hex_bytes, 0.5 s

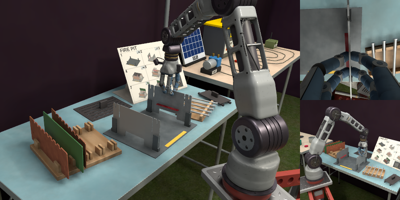R 119 540 1265, 3 100 -3, 58 1 81, 0, tips 18 -6 145, 18 6 146, -18 6 146, -18 -6 146. Base. Camera 681, 3 42 91, 100 -6 0

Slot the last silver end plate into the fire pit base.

7CA80288680086E801FFF800800800800800800800800800800800800800800800
